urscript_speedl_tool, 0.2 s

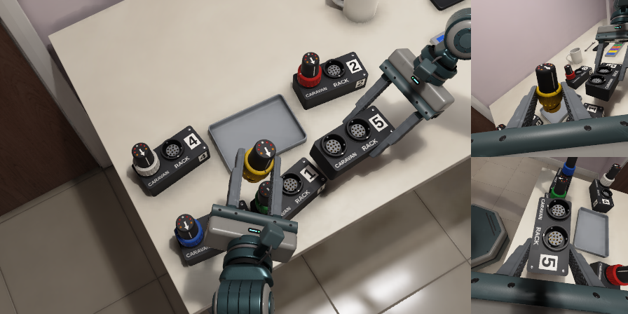R 185 974 488, -57 76 -32, -56 -8 82, 70. L -15 845 380, 8 30 95, 96 24 -16, 49. Camera 1095, -6 91 42, 100 6 0

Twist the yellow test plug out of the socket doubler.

speedl(in_tool([-0.217, 0.021, -0.012, 0.31, -0.24, -0.06]), a=5) # right
rq_move(136) # right
speedl(in_tool([-0.105, -0.045, 0.064, -0.12, -0.09, -0.17]), a=5) # left
rq_move(178) # left
